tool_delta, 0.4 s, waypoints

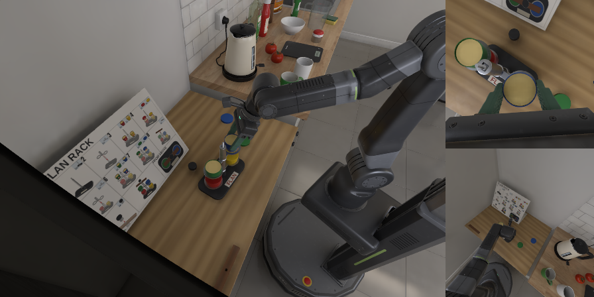R 43 603 515, -38 92 -4, -11 0 99, 54. Camera 757, 1 78 62, 100 -2 0

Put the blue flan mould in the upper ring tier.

R492500520500500500514
